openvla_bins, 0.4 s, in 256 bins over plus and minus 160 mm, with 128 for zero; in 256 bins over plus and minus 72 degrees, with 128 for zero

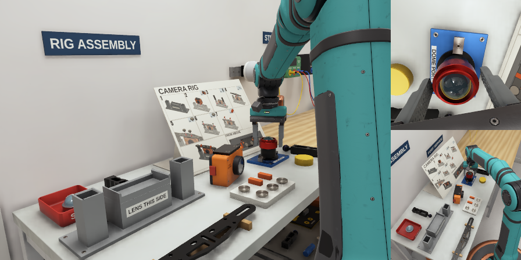R 243 42 988, 5 98 21, -91 -4 41, 70. Camera 323, -5 -98 -21

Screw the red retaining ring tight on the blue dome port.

128 128 129 126 85 119 69
